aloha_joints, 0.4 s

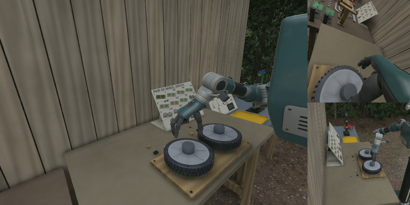R joints 43 41 -58 132 52 -74 16, 381 12 190, 1 0 -100, 49 87 0, 91, tips 15 -6 124, 23 100 125, 6 100 125, -10 41 63, -21 39 57. Torso joints 776. Base. Camera 23 437 501, 77 -56 -31, -60 -80 -5
[0.753, 0.718, -1.020, 2.309, 0.900, -1.286, 0.272, 0.95, 0.015, -0.006, 0.124, 0.023, 0.100, 0.125, 0.006, 0.100, 0.125, -0.010, 0.041, 0.063, -0.021, 0.039, 0.057, 0.776, 0.000, 0.000, 0.000]

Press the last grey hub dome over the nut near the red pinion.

[0.792, 0.597, -1.061, 2.356, 0.838, -1.403, 0.395, 0.94, 0.015, -0.005, 0.124, 0.023, 0.100, 0.125, 0.006, 0.100, 0.125, -0.010, 0.041, 0.065, -0.021, 0.039, 0.059, 0.776, 0.000, 0.000, 0.000]
